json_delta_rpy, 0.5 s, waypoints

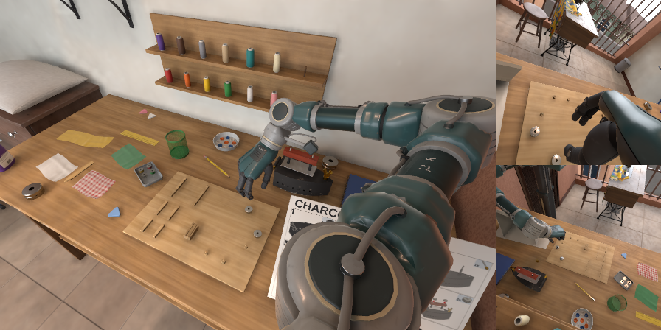R 287 -454 189, 0 1 -100, 38 92 0, 38, tips 15 20 125, 24 73 126, 6 73 125, -10 40 66, -21 39 59. Base. Head -60 45. Camera 92 -77 708, 36 -61 -71, -86 -51 0

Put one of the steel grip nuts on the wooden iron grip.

{"arm": {"position": {"x": -20.3, "y": 29.8, "z": -21.0}, "rotation": {"roll": -0.2, "pitch": 0.1, "yaw": 21.6}, "grip": 0.39, "thumb": {"thumb_x": -0.1, "thumb_y": 0.1, "thumb_z": 0.0}, "index": {"index_x": -0.8, "index_y": -0.8, "index_z": -0.5}, "middle": {"middle_x": 0.0, "middle_y": 0.0, "middle_z": -0.5}, "ring": {"ring_x": -0.1, "ring_y": 0.2, "ring_z": 0.0}, "little": {"little_x": 0.3, "little_y": -0.1, "little_z": 0.0}}, "base": {"forward": 0.0, "left": 0.1, "turn_left": 0.0}}
